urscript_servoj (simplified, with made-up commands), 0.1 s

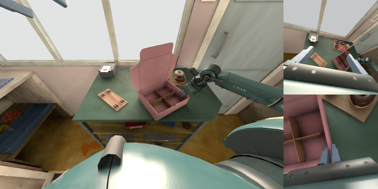R joints 34 75 -40 112 -109 70 15, 451 -365 52, 33 10 -94, 29 -96 0, 9. L joints 98 47 -44 115 -97 88 48, 455 140 463, 71 -45 -53, -43 -89 18, 110. Torso joints 386. Base. Head -13 46. Camera 108 -18 476, 68 -16 -72, -23 -97 0
right: servoj([0.5960, 1.3038, -0.7020, 1.9519, -1.8954, 1.2282, 0.2608])
right: rq_move(234)
left: servoj([1.7061, 0.8263, -0.7666, 2.0130, -1.6964, 1.5316, 0.8340])
left: rq_move(0)
set_torso([0.386])
set_base([0.000, 0.000, 0.0000])
set_head([-0.2292, 0.7968])

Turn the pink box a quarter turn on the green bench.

right: servoj([0.6430, 1.2428, -0.7060, 1.8588, -1.8382, 1.2565, 0.0266])
right: rq_move(237)
set_base([0.000, 0.000, -0.0001])
